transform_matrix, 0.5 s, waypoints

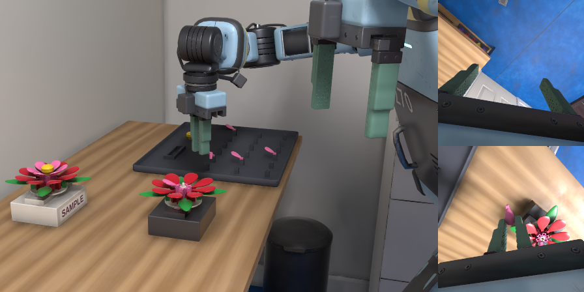R 478 -148 128, -1 0 -100, -57 82 0, 16. L 321 345 331, 1 0 -100, -25 97 0, 110. Base. Camera 475 902 470, -3 -95 -31, -100 3 2
right matrix: -0.822 -0.570 -0.007 0.478 -0.570 0.822 0.000 -0.148 0.005 0.004 -1.000 0.128; gripper: 0.016
left matrix: -0.969 -0.249 0.009 0.321 -0.249 0.969 0.004 0.345 -0.009 0.002 -1.000 0.331; gripper: 0.110
base: 0.000 0.000 0.000

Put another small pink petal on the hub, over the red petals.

right matrix: -0.372 -0.928 0.007 0.514 -0.928 0.372 0.017 -0.032 -0.018 0.000 -1.000 0.137; gripper: 0.014
left matrix: -0.969 -0.249 0.008 0.321 -0.248 0.969 0.003 0.345 -0.009 0.001 -1.000 0.331
